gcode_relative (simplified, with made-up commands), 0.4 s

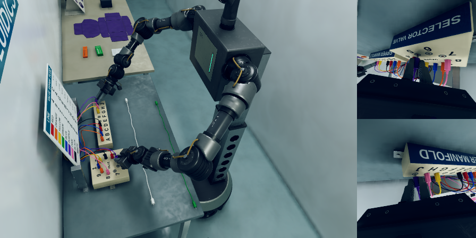R 650 -291 78, 66 38 -65, -50 86 0, 14. L 594 158 79, 54 -54 -65, 71 71 0, 14. Base. Camera 596 909 1155, -26 -63 -73, -95 30 8

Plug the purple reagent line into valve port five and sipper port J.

T1 G91 G1 X-1.0 Y-0.2 Z-16.9 A0.1 B-0.1 C0.1 S0.3
T2 G91 G1 X-0.7 Y0.0 Z-17.3 A-0.1 B-0.2 C0.0 S0.3
